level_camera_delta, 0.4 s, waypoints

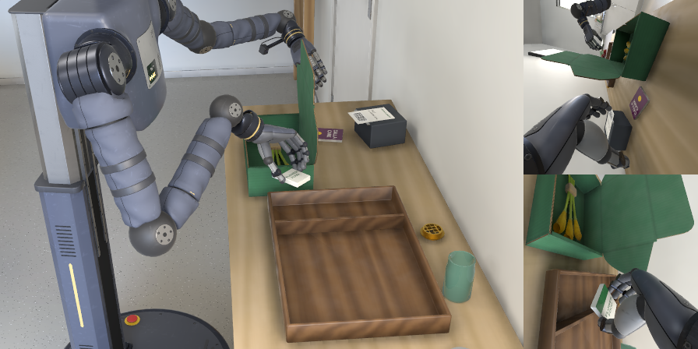R 50 843 1418, 42 85 -31, 62 -3 79, 44, tips 14 16 124, 21 76 126, 4 73 125, -12 69 121, -28 71 109. L 152 865 1985, 60 76 -24, 11 21 97, 88, tips 15 4 125, 21 -98 125, 4 -98 125, -12 -99 122, -28 -98 106. Base. Camera 1786, -1 51 86, 100 2 0

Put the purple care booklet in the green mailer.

R465496662503459503485t500511498i499492499m500497500r500500500l500500500 L541527432505513501499t500500500i500500500m500500500r500500500l500500500 B500500500
